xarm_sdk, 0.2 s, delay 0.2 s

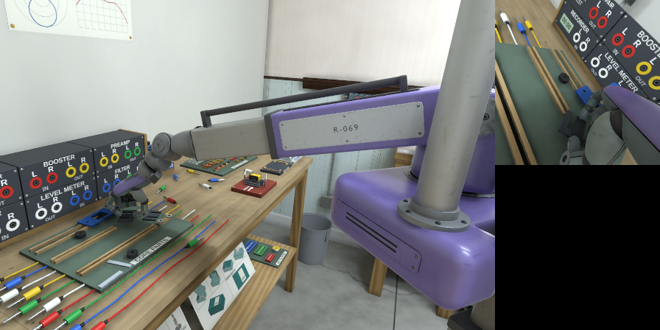R 526 555 34, 0 0 -100, 34 94 0, 12, tips 17 25 104, 17 71 105, 7 33 77, -8 29 70, -17 31 62. Base. Camera -312 568 466, 87 -37 -32, -38 -92 5
arm.set_servo_cartesian([525.5, 555.4, 33.8, 179.9, -0.2, 160.2])
arm.set_gripper_position(106)
arm.move_thumb(17.3, 25.1, 104.3)
arm.move_index(17.2, 70.6, 105.2)
arm.move_middle(6.6, 32.7, 77.5)
arm.move_ring(-8.1, 29.5, 70.2)
arm.move_little(-17.2, 30.8, 62.0)
base.move(0.0, 0.0, 0.0)

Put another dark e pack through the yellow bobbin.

arm.set_servo_cartesian([525.0, 554.7, 35.6, 179.9, -0.2, 160.5])
arm.set_gripper_position(0)
arm.move_thumb(17.3, 34.1, 101.3)
arm.move_index(18.1, 61.6, 102.1)
arm.move_middle(6.7, 32.4, 72.2)
arm.move_ring(-8.0, 28.1, 65.1)
arm.move_little(-16.1, 30.7, 57.9)
base.move(0.1, 0.1, 0.0)
